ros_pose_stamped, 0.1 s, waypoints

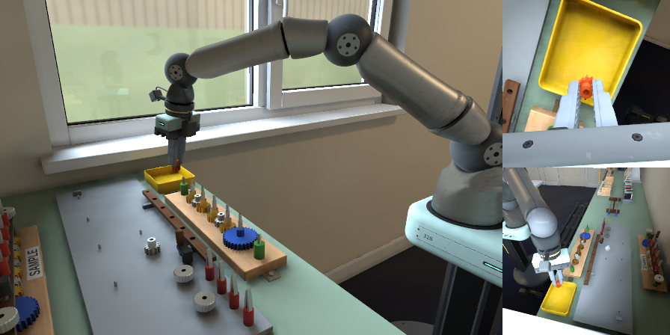R 567 -465 873, 8 -16 -98, -90 -43 0, 13. Camera 863 333 1143, -52 -79 -33, -84 55 0
pose: {position: {x: 0.5665, y: -0.4651, z: 0.8734}, orientation: {x: 0.842, y: -0.532, z: 0.075, w: 0.046}}
gripper: {position: 0.0127}

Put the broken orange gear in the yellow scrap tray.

pose: {position: {x: 0.5666, y: -0.4646, z: 0.8690}, orientation: {x: 0.842, y: -0.533, z: 0.073, w: 0.046}}
gripper: {position: 0.0001}
